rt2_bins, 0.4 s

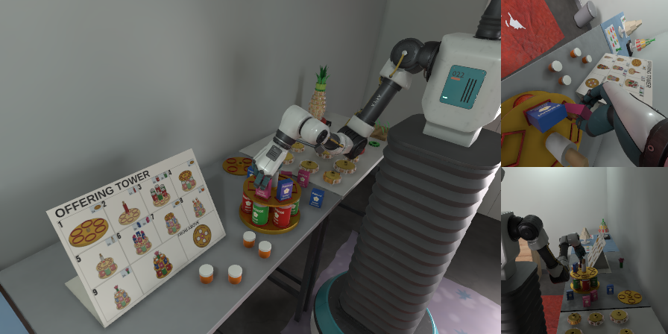R 481 -359 172, -10 -37 -92, 96 20 -19, 18, tips 15 30 124, 24 63 125, 6 63 125, -10 43 56, -22 42 51. Base. Camera 1141 183 721, -64 -58 -50, -70 71 6

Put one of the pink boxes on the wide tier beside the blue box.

0 127 128 127 127 127 126 247 128 128 128 128 128 128 128 128 128 128 128 128 128 128 128 128 128 128
